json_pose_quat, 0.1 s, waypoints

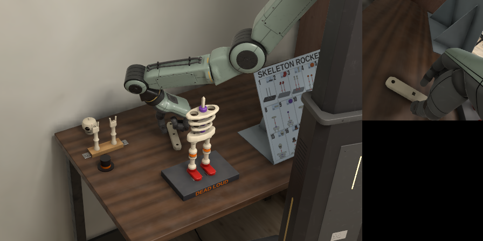R 341 326 45, 10 -1 -100, -8 -100 0, 22, tips 20 27 149, 20 85 150, 8 52 90, -13 49 80. Base. Camera -1129 776 1216, 76 -25 -60, -28 -96 3
{"arm": {"position": [0.341, 0.326, 0.045], "rotation": [0.001, 0.998, -0.040, 0.049], "gripper": 0.022, "thumb": [0.020, 0.027, 0.149], "index": [0.020, 0.085, 0.150], "middle": [0.008, 0.052, 0.090], "ring": [-0.013, 0.049, 0.080]}, "base": [0.000, 0.000, 0.000]}

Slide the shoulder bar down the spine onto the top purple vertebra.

{"arm": {"position": [0.348, 0.320, 0.021], "rotation": [0.001, 0.998, -0.040, 0.050], "index": [0.020, 0.085, 0.149]}}
